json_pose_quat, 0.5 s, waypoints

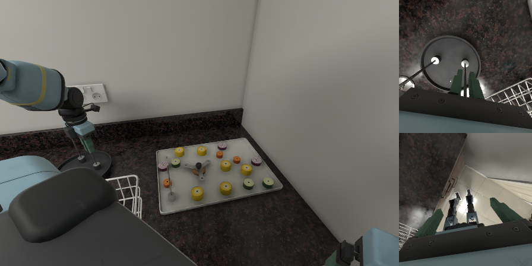R 275 -111 220, 4 0 -100, 0 -100 0, 110. L 273 705 120, 1 -1 -100, 3 -100 1, 15. Base. Head 35 34. Camera 76 51 554, 68 47 -56, 57 -82 0
{"right": {"position": [0.275, -0.111, 0.220], "rotation": [0.001, 1.000, 0.000, 0.022], "gripper": 0.110}, "left": {"position": [0.273, 0.705, 0.120], "rotation": [0.003, 1.000, 0.017, 0.004], "gripper": 0.015}, "base": [0.000, 0.000, 0.000], "head": [0.609, 0.595]}

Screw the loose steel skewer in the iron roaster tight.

{"right": {"position": [0.275, -0.112, 0.219]}, "left": {"rotation": [0.003, 1.000, 0.016, 0.004], "gripper": 0.003}, "head": [0.593, 0.596]}
